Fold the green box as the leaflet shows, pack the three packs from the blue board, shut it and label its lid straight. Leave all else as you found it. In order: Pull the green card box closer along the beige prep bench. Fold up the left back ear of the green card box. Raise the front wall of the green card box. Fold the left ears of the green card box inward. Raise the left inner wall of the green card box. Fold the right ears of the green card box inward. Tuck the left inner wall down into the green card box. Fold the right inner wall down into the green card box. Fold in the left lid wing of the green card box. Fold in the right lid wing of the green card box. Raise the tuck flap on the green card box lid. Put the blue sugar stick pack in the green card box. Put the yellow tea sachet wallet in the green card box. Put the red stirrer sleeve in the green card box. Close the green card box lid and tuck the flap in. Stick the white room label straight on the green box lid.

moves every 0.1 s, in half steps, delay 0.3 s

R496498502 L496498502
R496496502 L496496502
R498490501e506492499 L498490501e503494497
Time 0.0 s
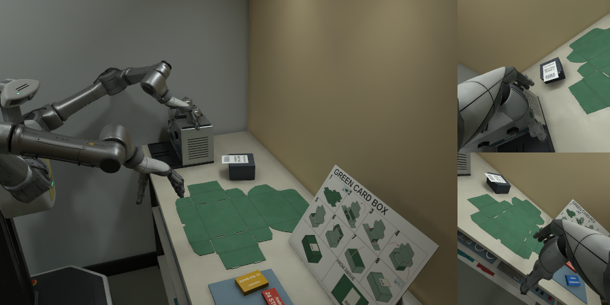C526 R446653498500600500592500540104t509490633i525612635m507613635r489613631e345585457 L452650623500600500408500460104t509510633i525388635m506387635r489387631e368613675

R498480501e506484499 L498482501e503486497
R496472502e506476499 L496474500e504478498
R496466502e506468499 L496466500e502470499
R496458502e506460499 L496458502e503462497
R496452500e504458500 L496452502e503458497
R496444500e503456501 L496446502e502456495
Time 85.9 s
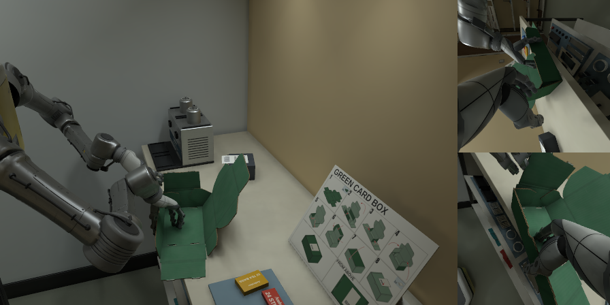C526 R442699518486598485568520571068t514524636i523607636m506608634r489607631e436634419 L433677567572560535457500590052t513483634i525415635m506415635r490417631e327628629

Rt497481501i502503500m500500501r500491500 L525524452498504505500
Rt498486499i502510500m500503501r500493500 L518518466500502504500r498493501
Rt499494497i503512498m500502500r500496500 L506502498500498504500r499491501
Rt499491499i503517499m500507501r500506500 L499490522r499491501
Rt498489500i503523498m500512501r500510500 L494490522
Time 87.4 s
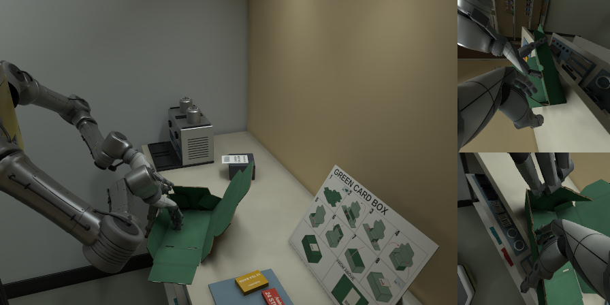C526 R441699517485598483567522571103t509492634i526621631m506601634r489610632e436634419 L440678554569567528462501593052t513483634i525415635m506415635r489413632e339629627

Ri499493502m502529497
Rm502529497 L501500502
Rm502529496 L494486527500496500500
Ri500495501m502530496 L481468558501492502500
Rm502530495 L471466580500486504500
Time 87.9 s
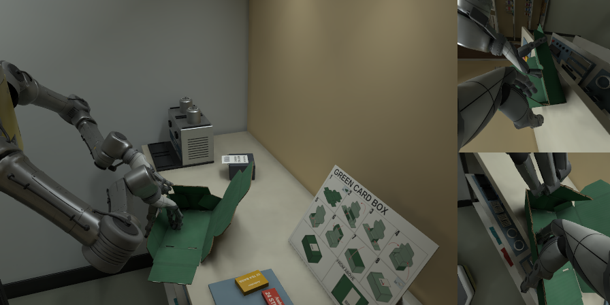C526 R441699517486598484567522571098t509492634i525610636m506603635r489610632e436634419 L440678555569567528462501593052t513483634i525415635m506415635r489415631e339629627

Rm502530495 L466474589497482508500r499500500e449442537
Rm502530495 L470482587495476509500e453446531
Ri500495501m501528495 L474486581494472511500e459456522
L481492567492472512500e471466514
Rm501526496 L487496551492472512500
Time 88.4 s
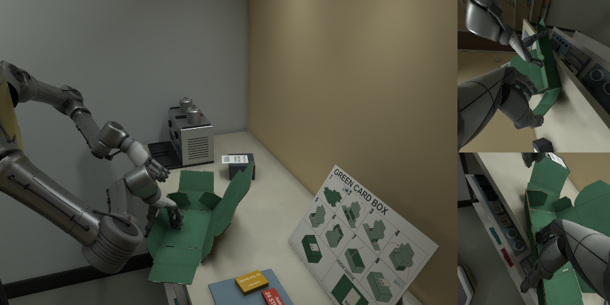C526 R441699517486598484567521571101t509492634i524610635m507608634r489610632e436634419 L433672572563570534452500588052t513483634i525415635m506415635r489414632e327616636

Rm501525496 L496496537493474509500
Rm501524496 L498496525496482506500
L499498513498490505500
Ri501498501m501523497
hold
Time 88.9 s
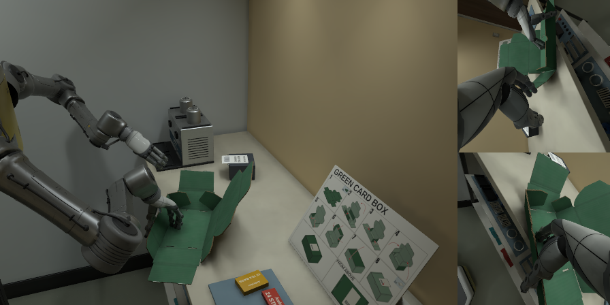C526 R441699517486598484567521571101t509492634i524608636m507610634r489610632e436634419 L428670587547578542433501574052t513483634i525415635m506415635r488414632e323610638

hold
Ri501499500m501522497
hold
Ri501500500 L501498497
Rm500521498
hold
Ri501501500m500520498
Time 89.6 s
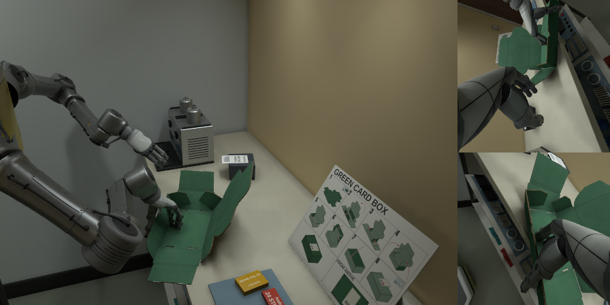C526 R441699517486598484567521571101t509492634i525608636m507610634r489610632e436634419 L428670588544579543431500572052t513483634i525415635m506415635r488414632e323610638

hold
Ri500501499m500520498
R498510494493498509500
R498494494495496509500m500519498
R498490494496492506500m501518498
R496490495499488503500m500507499
R491488495504486498500m500490502
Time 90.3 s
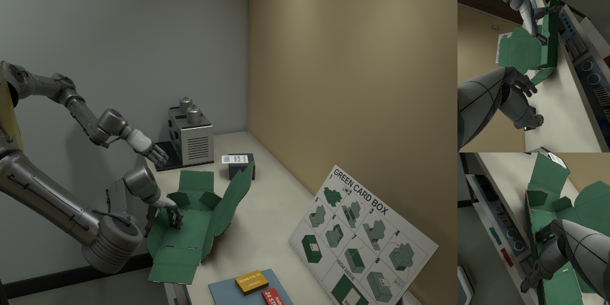C526 R440698517486598484567522571103t509492634i525609635m506614635r489610632e436634418 L428670588544579543431500572052t513483634i525415635m506415635r488414632e323610638

R489490494506484498500m500484503
R490492491506484498500m500485502
R494494492505484496500
R494498492504484498500
R493500490502484499500
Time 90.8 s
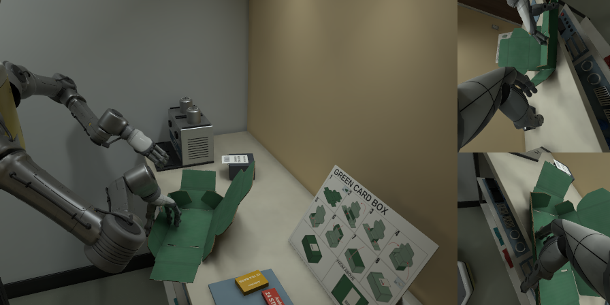C526 R439696516488598484558520579104t509492634i525609635m507615635r489610632e437631415 L428670588544579543431500572052t513483634i525415635m506415635r488414632e323610638

R493498488502484499500i500500501
R494498487500482500500
R494500487501482502500
R495500489501484502500
R495500489500484500500
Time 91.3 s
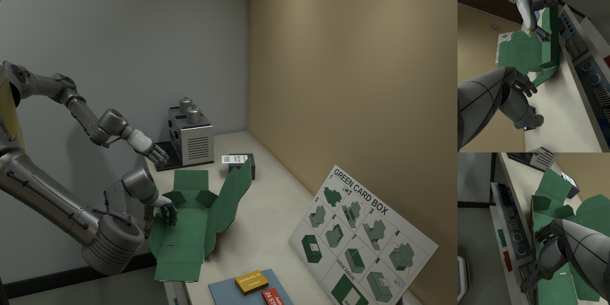C526 R438695514492599485546517587102t509492634i525610635m507610636r489610632e438629411 L428670588544579543431500572052t513483634i525415635m506415635r488414632e323610638

R495500489500484500500
R495498489500482500500e514476496
R495498489500482500500
R496500491501482502500i501500499
R496500491501484502500t500501500i501500499
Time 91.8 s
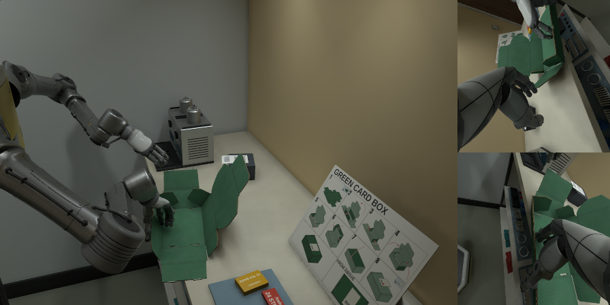C526 R437696512495599484532517593102t509492634i524610636m507610636r489610632e440624409 L428670588544579543431500572052t513483634i525415635m506415635r488414632e323610638

R498500490498484501500i501500499
R496500491500486500500i501502498
R498500494500490500500i501505497
Ri502507496
R499498498i502509495
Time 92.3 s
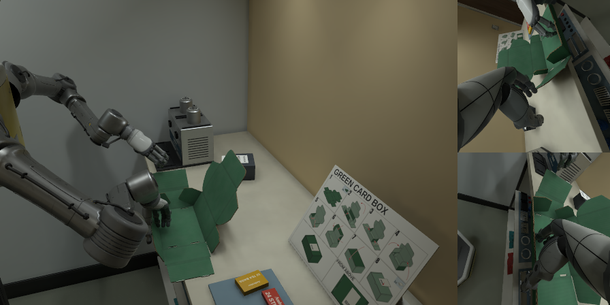C526 R437695509497598483517517597100t509492634i524606637m507610636r489610632e442620408 L428670588544579543431500572052t513483634i525415635m506415635r488414632e323610638

Ri501506497
Ri499500501
Ri499496503
Ri499495502
R500500496
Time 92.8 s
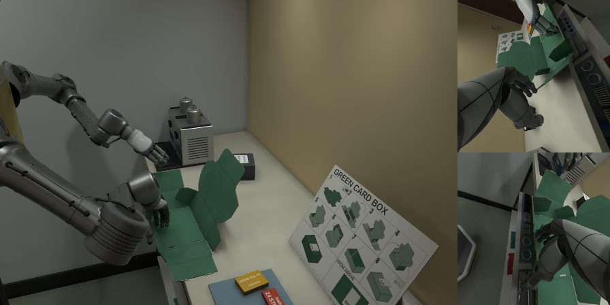C526 R437695509498599483514517597104t509493634i526615633m507610636r489610632e442619408 L428670588544579543431500572052t513483634i525415635m506415635r488414632e323610638

Rt500499500
hold
hold
hold
R498496501500508500500t500503500i500496500m500498500r500498500 L502496490496494502500t500503500i500497500m500497500r500497500
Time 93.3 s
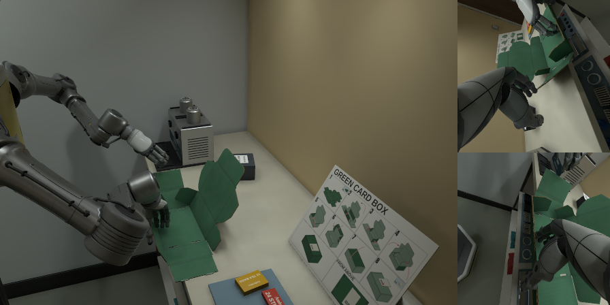C526 R437696509498598483514517597102t509492634i525610635m507610636r489610632e442619407 L428670588544579543431500572052t513483634i525415635m506415635r488414632e323610638

R499496503500516500500t501506500i500493500m500494500r500495500 L507492482492486506500t499506500i500494500m500494500r500494500
R499494503500522500500t501509500i500491500m500491500r500492500 L512486473489478509500t499509500i500491500m500491500r500491500
R499490503500524500500t502510500i500490500m500490500r500490500 L515484465486472513500t498510500i500490500m500490500r500490500
R496468502500526500500t502510500i500490500m500490500r500489500 L518482462483470516500t498511500i500489500m500489500r500489500
R497442497500526500500t502510500i500490500m500490500r500489500 L518482462483468516500t498511500i500489500m500489500r500489500
R499418492502526499500t502510500i500490500m500489500r500490500 L518482460483468516500t498511500i500490500m500489500r500489500
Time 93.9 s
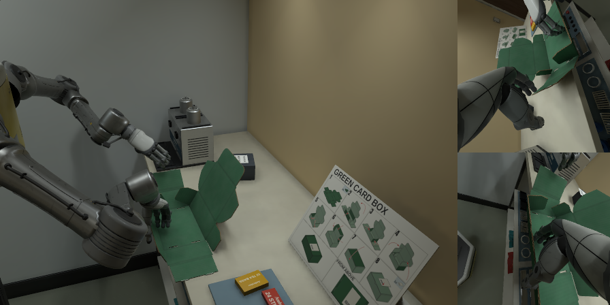C526 R437695509495598483526518595086t510500634i525601635m507602636r489603632e440623407 L430669584535584542422501563067t512491634i525407636m506407636r488407632e330614636

R504410483503526501500t502511500i500494500m500489500r500490500e514462483 L517484458483468516500t499508500i500493500m500492500
R518432466508528508500t501504500i500495500m500495500r500495500e503462462 L516488452482470514500
R533464451512532512500t500503500i500496500m500495500r500495500e486472436 L512494442482470514500
R540484441513532514500t500499500i500499500m500499500e473480427 L510500432485470515500
R542488441514532513500t501517498i499491499m500494499 L508502427485468515500
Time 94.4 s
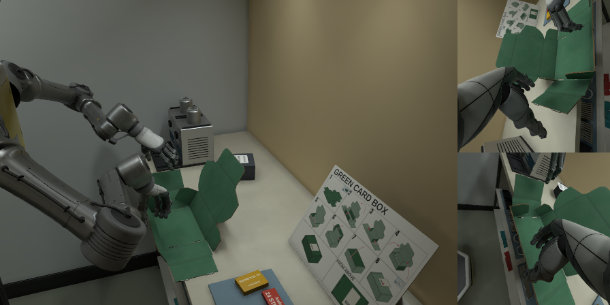C526 R437677508490599487549516586054t513516634i525586635m507586636r489586632e441617402 L434665574511594534408497538100t509507634i525391636m507391636r488391632e347620630

R540488441514532513500t500501500i500499500m500499500 L507506425482468514500
R538492442514530513500t500502500i500499500m500499500 L505508426482470514500
R530500443520528515500t499494501i501503501m500502500 L504510424482470514500e556536437
R521510447524524516500m500501500 L503516420482470514500e552536434
R511520450529520516500i500501500 L497528412486472513500
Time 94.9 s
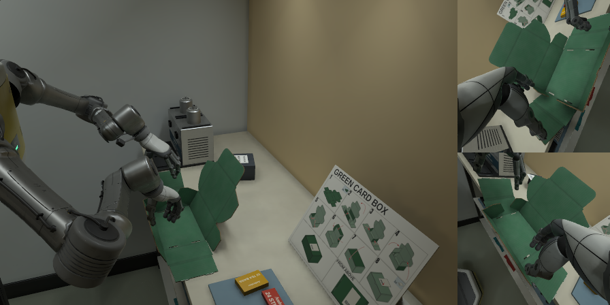C526 R448673494476597505570514570042t514523634i524580635m506581635r489583632e433612383 L436667555490598517401488511101t509508634i525391636m507390636r488390632e363631616

R504526453530516515500 L490546411488476512500
R498528455530514515500 L490564426491484508500
R497530458530514515500 L494578450493490503500
R498532460531514517500 L497586477
R499534461530514515500 L501586497e477522488
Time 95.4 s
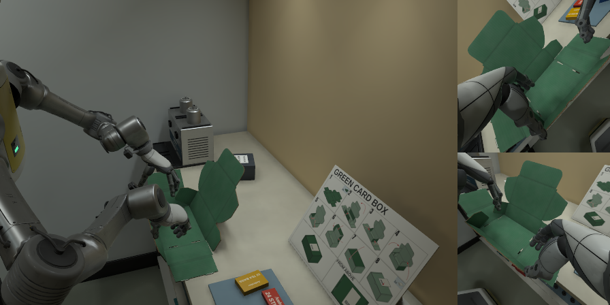C526 R452677481465588533580510559047t513519634i525582635m507582635r489583632e418611367 L436675532475597499404475489101t509508634i525391636m507390636r488390632e372643598

R500540474528514514500 L502572504e482514495
R499550492523512512500 L500556504
R499548513514506507500 L498542505
R498538525 L498532505500502500500
R500520520 L493526509501512502500
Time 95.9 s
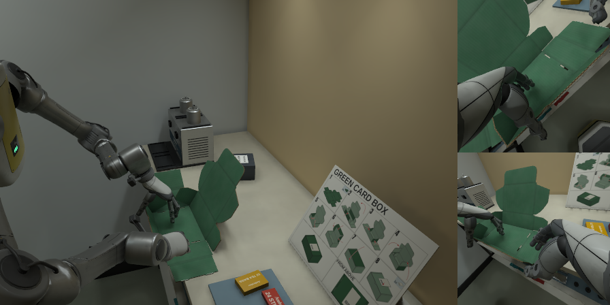C526 R452686473459570559586507551047t513519634i525583635m507582635r489583632e411613362 L436696527474596497404474487101t509508634i525391636m507390636r488390632e367649594

L491524515500524504500t500497501m501496501
R502500504 L491524519499532507500
L491522519499532509500t500497500m501495501
L491522519500532511500m501493501
L491520519500532511500t500499500m500492501
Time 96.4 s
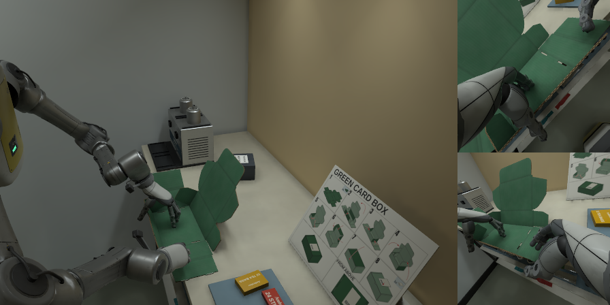C526 R452693476459567562586507550047t513519634i525583635m507582635r489583632e411618365 L436699529478598500402478498100t509508634i524390636m506394634r488390632e365647597

L491520515500520511500i502503500m500491501
Lm500490501
Lt500501500m500489501
Li502505502m499488502
L492520506500502511500m499487501
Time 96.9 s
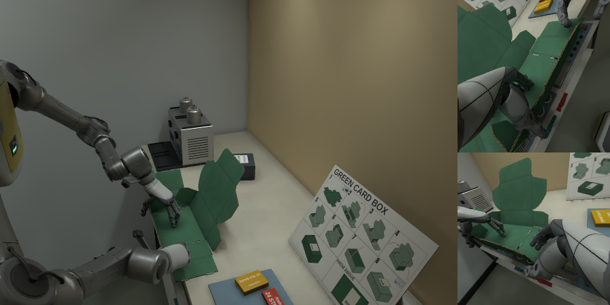C526 R452693476459567562587507550047t513519634i525583635m507582635r489583632e411619365 L436699532480598506404479520099t509507634i524387634m507395634r488390632e365644602

Lt500499500i501505502m500486501
R500498504 Lm500486501
R501498506 Lm500485501
L494522507m500484500
Li499500500m500483500
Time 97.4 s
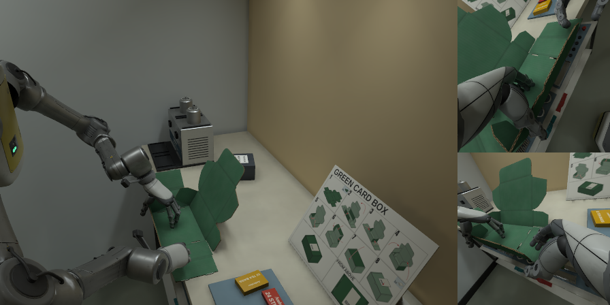C526 R452693476459567562587507550047t513519634i525583635m507582635r489583632e411619365 L436699532480598505404479520098t509507634i526391636m506394635r488390632e365644603

Li499498499
Lm501482500
R498502512501504502500 Li500498499
R495506533503508503500 Lt500501500m501481499
R504508549504516500500 Li500499500m501480499
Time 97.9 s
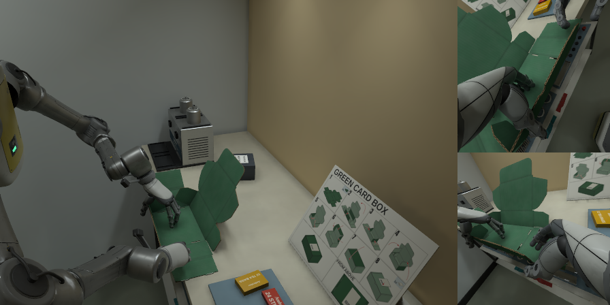C526 R452693477459567562586507550047t513519634i525583635m507582635r489583632e411619365 L436699532480598505404479520098t509507634i525392636m506394635r488390632e365644603

R530506555505524496500 Lm501480498
R550502555506526493500 Lm501479498
R557500561505526491500
R543498569503516492500 Lm500479498
R516500578501498497500
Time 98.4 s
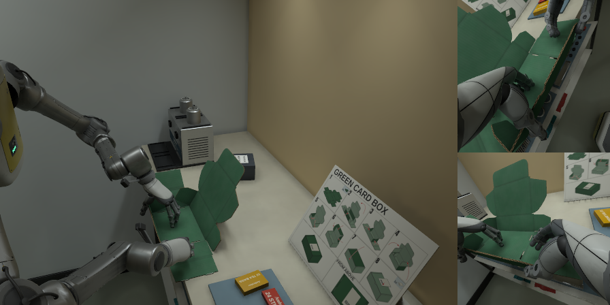C526 R457694489470564570593504537049t513518634i525583635m507582635r489583632e401640374 L436699532480598505404479520100t509508633i525390635m507393635r488390632e365644603

R496500576499482503500t500502500
R483502562498474505500t501503499 Lm500478497
R477502547496472506500
R474500535496474506500e578444514 Lt500499500m500477497
R474500526496476506500
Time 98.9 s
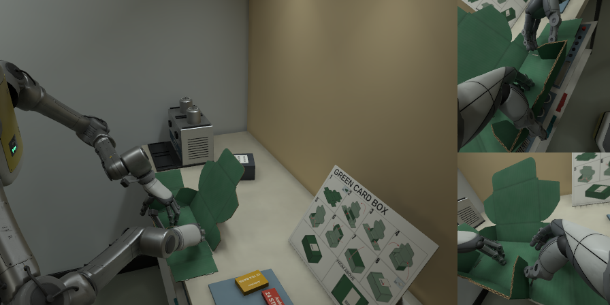C526 R460694507466564569591503541047t513519634i525583635m507582635r489583632e409646388 L436699532480598505404479520100t509508633i525390635m506393635r488390632e365644603

R477500517495478504500
R480500513497480503500t500499501 Lm500477497
R483500512497484503500t500498501
R491500508497488503500 Lm500476497
R495500504t500498500
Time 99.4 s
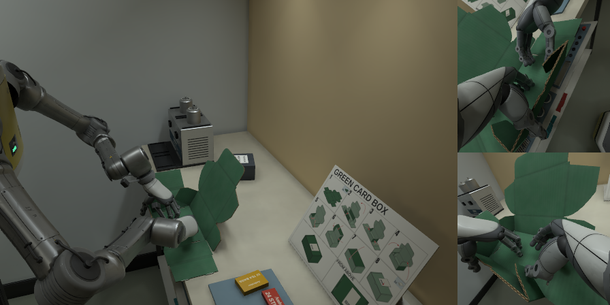C526 R453694513450564558580508560046t514521633i525583635m507582635r489583632e425633391 L436699532480598505404479520100t509507633i525390635m506393635r488390632e365644603

hold
Rt500498500
Lm500476496
hold
Rt500498501
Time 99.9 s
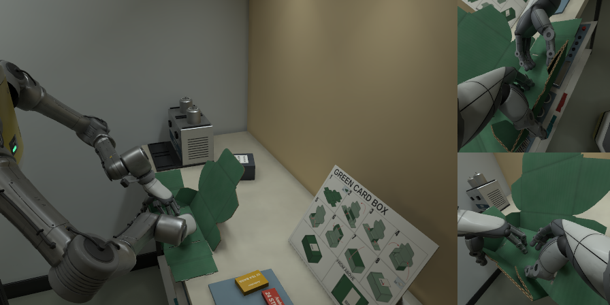C526 R451694514446564555577510564047t514520634i525583635m507582635r489583632e430628393 L436699532480598505404479520100t509507633i525390635m506392635r488390632e365644603

R502502499
Rt500498500
hold
R500500500
hold
R502500499t499496500i500502500m500502500r500502500 Li499501500
R508500494502506499500
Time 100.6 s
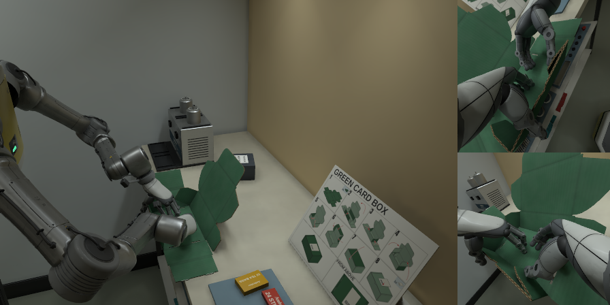C526 R452695514446564555577510564048t513519634i525583635m507582635r489583632e430628393 L436699532480598505404479520100t509507633i525390635m506392634r488390632e365644603

R518498486503516497500t499496500
R528498473504524494500
R535498459506532493500 Lt500499500
R538500438505536491500 Lm500477497
R539500418505534491500 Lt500499500
R546500409508524494500t500501500 Lt500498501
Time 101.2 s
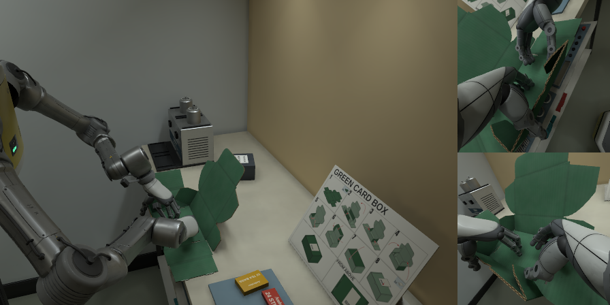C526 R457694510455564562584507554053t513516634i525584635m507584635r489585632e418638388 L436699532480598505404479520100t509507633i525390635m506392634r488390632e365644603

R557500415511514500500t500502500 Lt500500501
R572502434512504502500
R585504459512498502500 Lt500501500m501478498
R597504489509494501500e643376549 Li501501501
R600502514506494498500e631400583 Lt500499500i501500501m501478498
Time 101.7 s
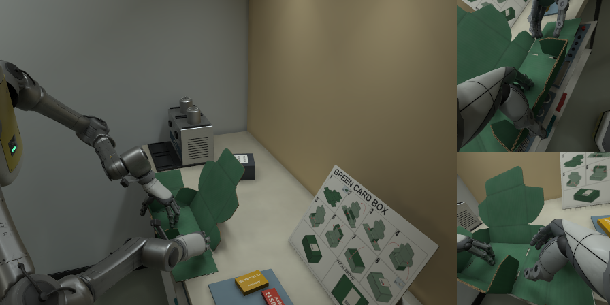C526 R470693489472561574594500535053t513516634i525584635m507584635r489585632e412634377 L436699532480598505404479520100t509508634i524390635m506392634r488390632e365644603

R564500542
R510506559499502498500
R454506539497504497500
R422502512492502497500 Lm500476497
R412500508489502496500 Li500498499
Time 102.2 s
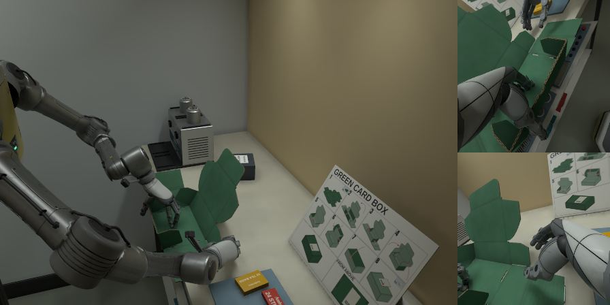C526 R490694492470556577592497538052t513517634i525584635m507584635r489585632e435618391 L436699532480598505404479520098t509507634i525392636m507394635r488390632e365644603

R416500523491504495500 Lt500501500i500497499
R433502546494510492500
R452502564496518491500e386616569 Li500496498
R468502568499524492500i501497500e390608593 Lt500499500i500496498
R481504567501528493500e398592607
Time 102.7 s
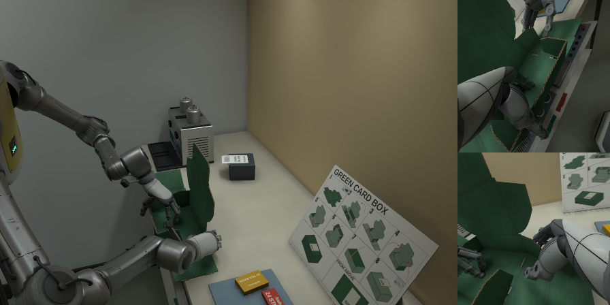C526 R472694498475562574594496535053t513517634i524586635m507584635r489585632e404648386 L436699532480598505404479520099t509508634i525392636m506392635r488390632e365644603

R493504560503528492500e408574614 Lt500499500i500495497
R499504553503526492500e416558614 Li500495496
R499504544501524493500i501501500e427540603 Li500493496
R497504534499520494500e438528590 Li500493496
R497500529499518494500i500502500e446518578 Li500499500
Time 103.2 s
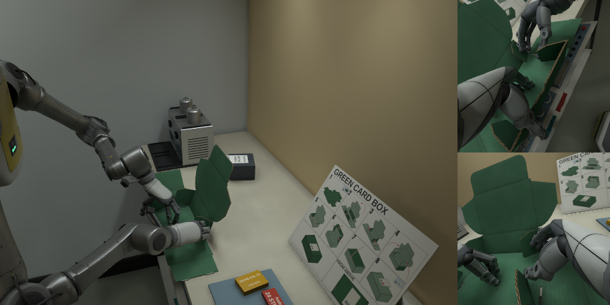C526 R467695512497564577599489513051t513517634i525583635m507584635r489585632e379670412 L436699532480598505404479520099t509507634i525392636m507392634r488390632e365644602

R498502525500514496500m500501500e457512567 Li500504502
R499500518501508497500 Li500505503
Li500503502
hold
Rm500502500
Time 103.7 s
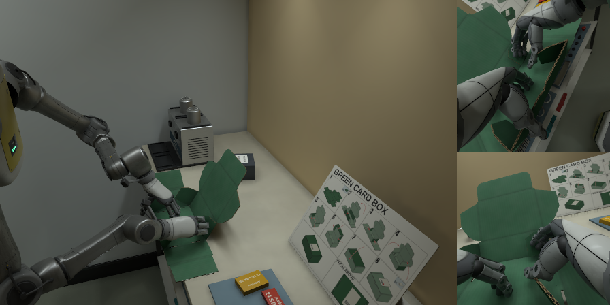C526 R467696519512564576599485496052t513517634i525585635m506584635r489585632e366674429 L436699532480598505404479520101t509507634i525388634m507392634r488390632e365644602

Lm499478498
hold
R502500504m500501501
hold
hold
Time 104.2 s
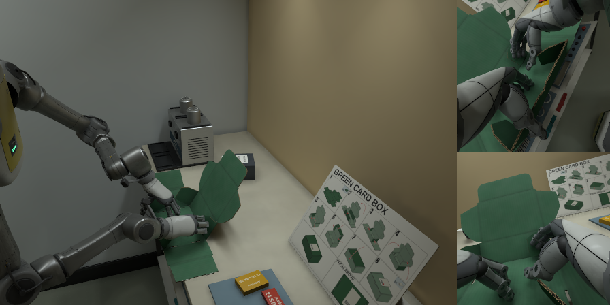C526 R467696519513564576599485496052t513517634i525585635m506585635r489585632e366674430 L436699532480598505404479520100t509507634i525390635m507392634r488390632e365644603

hold
R500502500500498500500m501501500r500501500
R498500490501492502500t499496500i500504500m501505500r500504500
R495498478500486504500t499492500i500507500m501509500r500508500 Lm500479498
R493498464501476508500t498489500i500510500m500514500r500510500
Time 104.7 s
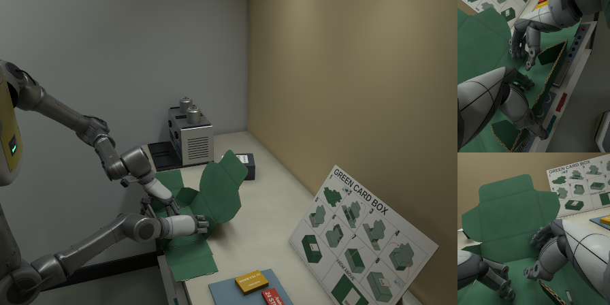C526 R467695520513564576599485496052t513517634i525585635m506585636r489585632e366674430 L436699532480598505404479520100t509507634i525390635m506392635r488390632e365644603

R492498451500468511500t498487499i500510500m500516499r500511500
R498496434498466512500t498486499i500511500m499517499r500511500
R502492423500464511500t498486499i500510500m499517498r500510500
R501480426507470512500i500511500m499510500r500510500
R497468438517478510500t499492499i500508500r500510499
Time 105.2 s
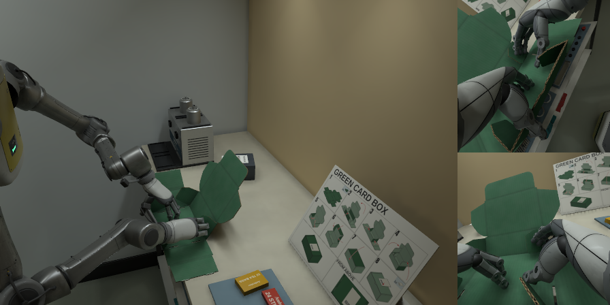C526 R464695512495564577598490515080t511504634i525597635m507602635r489598632e383666403 L436699532480598505404479520100t509507634i525390635m507392635r488390632e365644603

R493458459526486510500t499493498i500510497m500503499r500511497
R494450481533492510500t499491496i500510495m500505496r500511495
R509442505534496514500t499489495i500514493m500508495r500511494
R522442525533498516500t499489495i500513493m500510494r500510494
R525462537530498515500t499491496i500513491m500508494r500508495 Lt500499500
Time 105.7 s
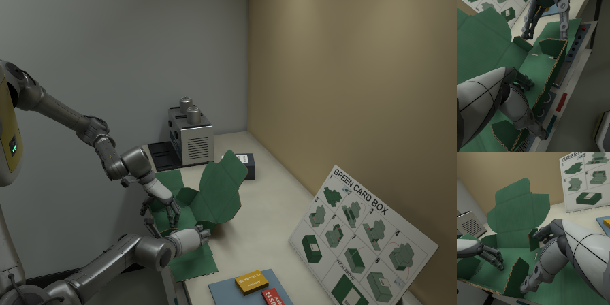C526 R463687497474552582594494533104t509488632i525613635m506616634r489615630e400644378 L436699532480598505404479520100t509508633i525390636m506392635r488390632e365644603

R518486542528498514500i500510493
R510500539522498510500i500507494r500502498
R505506531516500506500i500500499
R501504517509500505500i500498500 Lt500499500
R501502506
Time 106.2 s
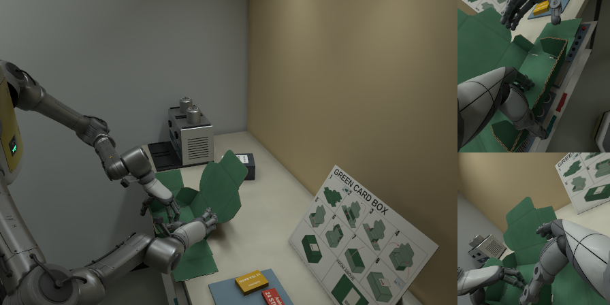C526 R467677505468523592594497534104t507475626i525629625m506628625r489628622e418634383 L436699532480598505404479520099t509507633i525390636m506393635r488390632e365644603

Lt500499501
Lt500501501m500478498
Lt500501500
hold
hold
